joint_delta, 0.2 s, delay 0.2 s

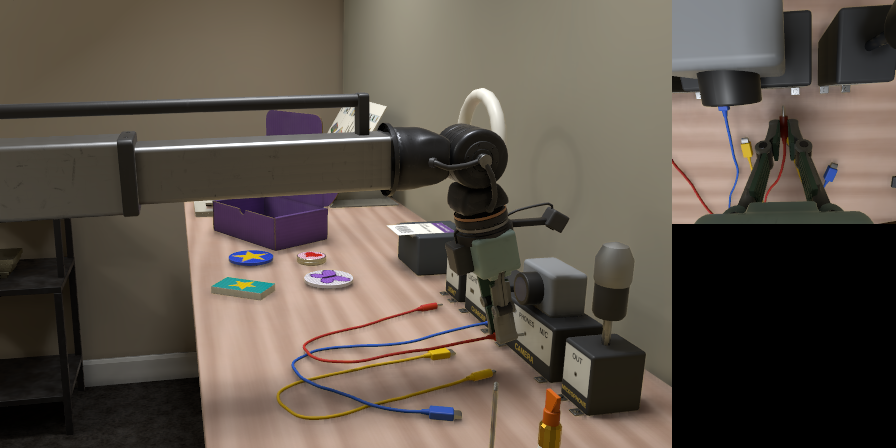R joints 0 91 228 256 0 -77 1, 1051 3 69, 25 1 -97, -1 -100 -1, 10. Torso joints 574. Base. Camera 656 -770 408, 22 95 -24, 98 -22 1

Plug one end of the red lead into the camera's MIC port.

R505491506505500510493490 B500500500
